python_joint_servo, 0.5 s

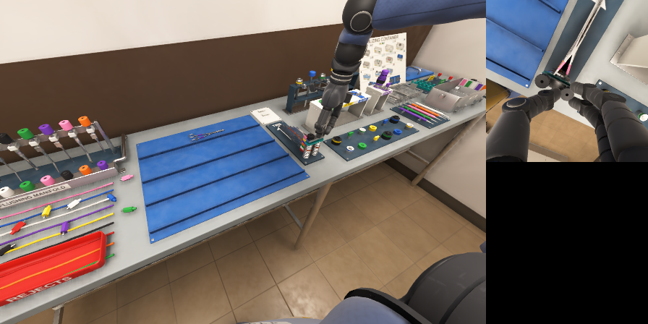R joints 145 56 -145 117 -72 22 -167, 639 -454 121, 0 0 -100, 61 -80 0, 13, tips 0 -21 177, 15 14 178, -15 14 178. Torso joints 603. Base. Head -14 44. Camera 134 -28 538, 69 -17 -70, -24 -97 0
arm.servo_j([2.538, 0.973, -2.532, 2.046, -1.261, 0.379, -2.908])
arm.gripper.move(0.013)
arm.move_thumb(0.000, -0.021, 0.177)
arm.move_index(0.015, 0.014, 0.178)
arm.move_middle(-0.015, 0.014, 0.178)
torso.move(0.603)
base.move(0.000, 0.000, 0.000)
head.move(-0.246, 0.770)

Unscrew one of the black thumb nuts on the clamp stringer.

arm.servo_j([2.512, 0.992, -2.481, 2.041, -1.301, 0.373, -2.867])
arm.gripper.move(0.017)
arm.move_thumb(0.000, -0.024, 0.177)
arm.move_index(0.015, 0.017, 0.178)
arm.move_middle(-0.015, 0.016, 0.179)
head.move(-0.244, 0.771)
